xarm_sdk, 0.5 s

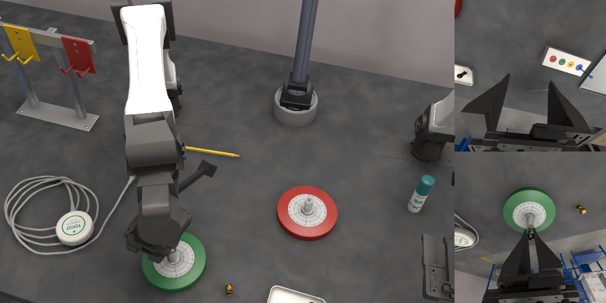R 434 -164 75, 23 -6 -97, 23 97 0, 13. L 397 295 111, -3 -3 -100, 0 100 -3, 75. Camera 814 34 827, -62 -15 -77, -22 97 -2
right.set_servo_cartesian([433.7, -164.2, 75.4, -179.9, 13.6, 166.8])
right.set_gripper_position(144)
left.set_servo_cartesian([396.6, 294.8, 111.3, -178.3, -1.6, -179.8])
left.set_gripper_position(850)

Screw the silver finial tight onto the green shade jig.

right.set_servo_cartesian([436.0, -160.7, 75.3, -179.8, 13.6, 122.0])
right.set_gripper_position(276)
left.set_servo_cartesian([396.6, 294.7, 111.3, -178.3, -1.6, -179.9])
